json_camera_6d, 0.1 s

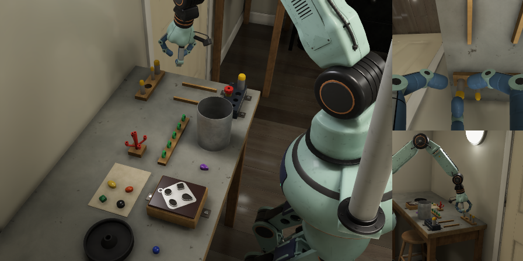R -66 -245 1246, -18 57 80, -78 41 -47, 30, tips 0 -23 132, 20 11 132, -20 11 132. Base. Camera 783, 1 -72 -69
{"arm": {"position": [-0.066, -0.245, 1.246], "rotation": [0.597, 0.708, -0.376, -0.782, 0.411, -0.468], "gripper": 0.030, "thumb": [0.000, -0.023, 0.132], "index": [0.020, 0.011, 0.132], "middle": [-0.020, 0.011, 0.132]}, "base": [0.000, 0.000, 0.000]}

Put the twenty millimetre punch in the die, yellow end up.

{"arm": {"position": [-0.111, -0.253, 1.263], "rotation": [0.689, 0.567, -0.451, -0.721, 0.472, -0.508], "gripper": 0.030, "thumb": [0.000, -0.023, 0.132], "index": [0.020, 0.011, 0.132], "middle": [-0.020, 0.011, 0.132]}, "base": [0.000, 0.000, 0.000]}
